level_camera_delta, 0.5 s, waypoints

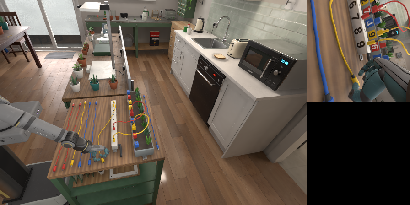R -236 786 451, 22 92 -33, 83 0 56, 12, tips 14 22 90, 14 57 91, 5 37 62. Base. Camera 1595, 4 63 78, 100 -6 0

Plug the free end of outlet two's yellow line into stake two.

R500507500500500500495t501504500i501495500m500500500 B500500500
